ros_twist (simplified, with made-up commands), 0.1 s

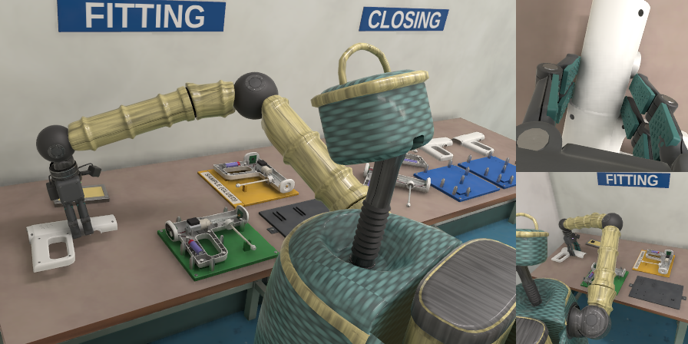R 775 102 46, -6 -19 -98, -93 37 -1, 59. Camera -249 672 791, 57 -70 -44, -73 -67 12

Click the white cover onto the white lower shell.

twist: {linear: {x: -0.071, y: -0.110, z: 0.093}, angular: {x: -0.01, y: -0.01, z: 0.09}}
gripper: {position: 0.056}
